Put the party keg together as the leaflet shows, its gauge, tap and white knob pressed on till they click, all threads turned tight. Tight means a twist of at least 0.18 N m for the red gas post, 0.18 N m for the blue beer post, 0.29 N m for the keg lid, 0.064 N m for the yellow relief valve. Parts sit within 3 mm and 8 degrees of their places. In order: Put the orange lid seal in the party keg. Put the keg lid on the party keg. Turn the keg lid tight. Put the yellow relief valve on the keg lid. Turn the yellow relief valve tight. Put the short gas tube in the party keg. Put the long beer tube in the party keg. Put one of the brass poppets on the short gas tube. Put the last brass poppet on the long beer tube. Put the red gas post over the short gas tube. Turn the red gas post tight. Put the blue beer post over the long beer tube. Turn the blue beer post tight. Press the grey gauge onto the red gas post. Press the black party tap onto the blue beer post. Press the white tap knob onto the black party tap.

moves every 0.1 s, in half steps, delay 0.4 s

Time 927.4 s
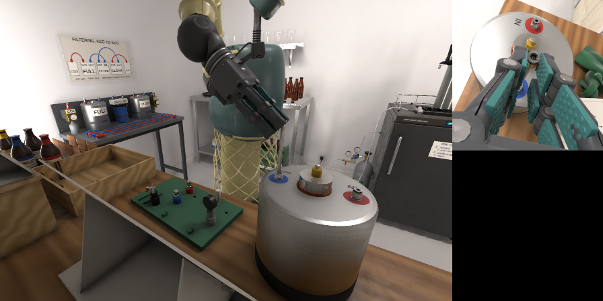C522 R524528352562571467453500412012e482405460

R500518500515500527500
R502518500513500525500
R502520500513500525500
R500522500513500527500
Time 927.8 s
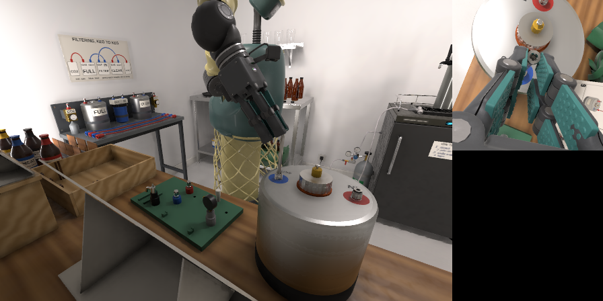C522 R524531352548584474453499412012e504406460

R502528500513500527500
R502532498513500525500e563538485
R500540498509500518500e527528479
R498544500506500510500e509522478
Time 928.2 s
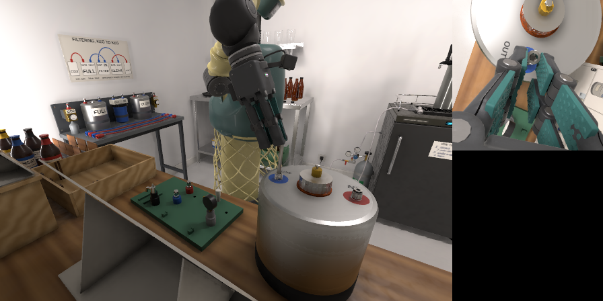C522 R523536352529594485454500411012e529414458

R496540500e503516482
R500530500e503512486
R500520500500500502500e500508490
R500516502e500506492
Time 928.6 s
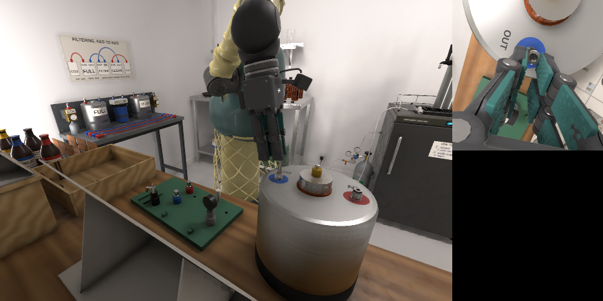C522 R524544351516598491454500411012e537420454

R500510502e500502494
Re500500498
hold
hold
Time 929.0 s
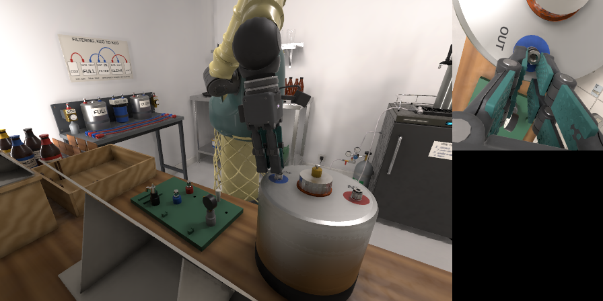C522 R523549351515598492454500411012e537422452

R500500500500500500516
hold
hold
hold
R500496502
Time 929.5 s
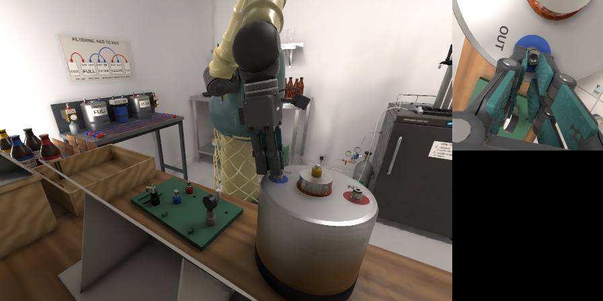C522 R523550351515598491454500411012e537422451

R500474502500502500500
R500448502498506500500
R494422508490516498500
R483408517482526495500
